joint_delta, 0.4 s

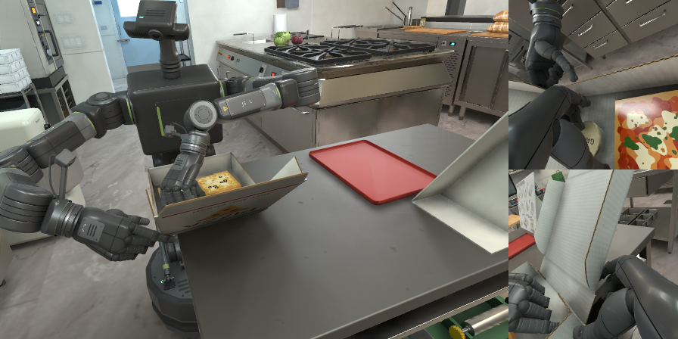R joints 90 43 -69 69 129 -61 4, 617 -132 896, -39 71 -58, 88 48 0, 51, tips 15 2 125, 14 92 125, 6 44 74, -10 40 66, -21 39 59. L joints 115 18 -96 101 73 -57 33, 527 -64 862, 13 9 -99, -59 81 -1, 74, tips 14 15 122, 15 -104 124, 6 -44 74, -10 -40 66, -21 -39 59. Torso joints 145. Base. Camera 1168 -99 1279, -85 28 -46, 34 94 -6

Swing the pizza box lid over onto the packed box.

R554524484576444482493499t500500500i501500500m500500499r500500500l500500500 L496497495497501500498485t505490503i504496499m500500500r500500500l501500500 T499 B500500500
